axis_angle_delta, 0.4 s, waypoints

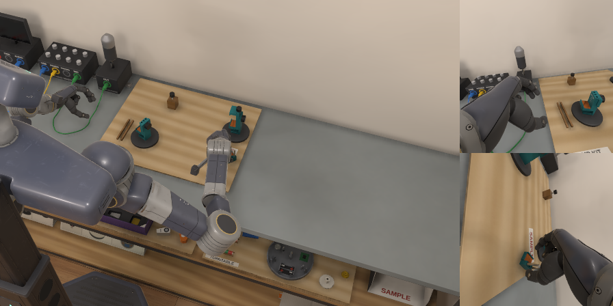R 537 -358 870, 37 -34 -86, 67 74 0, 32, tips 15 14 124, 16 79 125, 6 43 75, -10 40 66, -21 39 59. L 503 121 960, 29 -53 -80, -96 -17 -24, 50, tips 15 -14 124, 23 -79 125, 6 -79 125, -10 -40 66, -21 -40 59. Base. Camera -529 -680 2255, 60 17 -78, 31 -95 3

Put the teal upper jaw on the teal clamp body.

right position: 1.2 -1.1 -2.7; rotation: 0.11 0.12 -0.99 0.5; thumb: 0.0 0.0 0.0; middle: 0.0 0.0 -0.1; ring: 0.0 0.0 0.0; little: 0.0 0.0 0.0
left position: 0.0 0.0 0.0; rotation: -0.14 0.53 -0.84 0.1; gripper: 5.0; thumb: 0.0 0.1 0.0; index: 0.0 0.0 0.0; middle: 0.0 0.0 0.0; ring: 0.0 0.0 -0.1; little: 0.0 0.0 0.0
base: 0.0 0.0 0.0
